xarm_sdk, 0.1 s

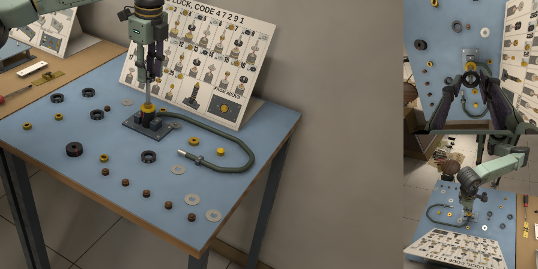R 797 -96 171, 0 1 -100, 100 -3 0, 36. Base. Camera 80 -643 679, 70 37 -61, 52 -85 8
arm.set_servo_cartesian([796.8, -96.4, 171.4, 179.9, -0.3, 88.6])
arm.set_gripper_position(258)
base.move(0.0, 0.0, 0.0)

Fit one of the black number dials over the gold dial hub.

arm.set_servo_cartesian([796.4, -97.3, 133.4, 179.9, -0.1, 88.5])
arm.set_gripper_position(218)
base.move(0.1, 0.2, 0.0)
